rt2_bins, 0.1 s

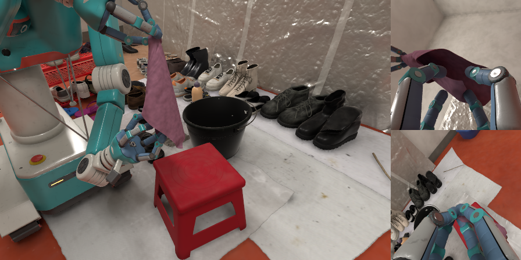R 555 186 642, 42 73 -54, -8 -56 -82, 0, tips 0 -3 124, 8 0 125, 0 9 126, -9 0 127. L 553 169 446, 54 58 61, 81 -16 -57, 39, tips 0 26 123, 26 0 123, 0 -26 123, -26 0 123. Camera 942 -55 740, -63 54 -56, 66 75 -2

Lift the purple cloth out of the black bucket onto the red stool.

0 128 128 128 128 128 128 255 128 128 128 128 128 128 128 128 128 128 128 128 128 128 130 128 128 128 193 128 127 128 128 128 128 128 129 128 129 128 128
